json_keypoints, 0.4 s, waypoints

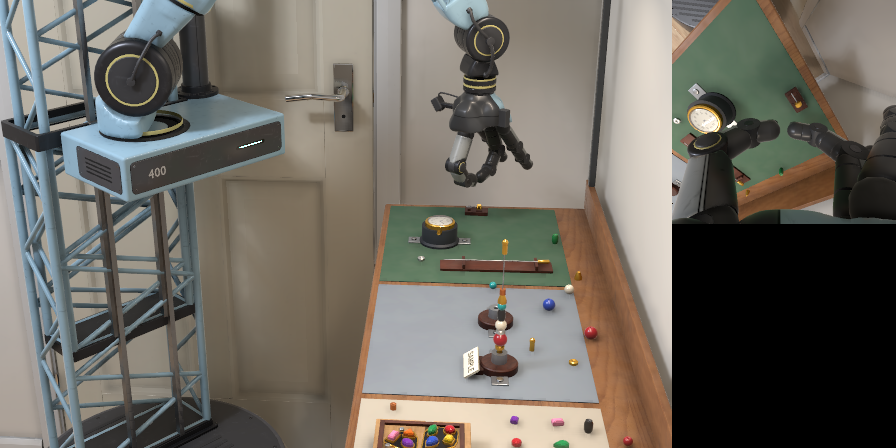R 442 471 75, 1 0 -100, -5 100 0, 8, tips 0 -17 158, 30 125 157, 0 14 160, -30 123 158. Camera 1590 -971 765, -67 63 -39, 69 72 -2
{"arm": {"points": [441.4, 471.1, 194.7, 442.7, 456.5, 74.8, 441.4, 484.7, 74.7], "thumb": [0.0, -17.2, 157.8], "index": [30.3, 124.6, 156.8], "middle": [0.0, 14.3, 159.8], "ring": [-30.3, 123.4, 158.2]}}

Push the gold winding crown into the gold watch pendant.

{"arm": {"points": [438.7, 490.0, 186.7, 447.2, 478.8, 66.7, 430.3, 501.8, 66.8], "thumb": [0.0, -17.4, 157.8], "index": [30.3, 124.2, 156.4], "middle": [0.0, 14.5, 159.2], "ring": [-30.3, 126.1, 156.2]}}
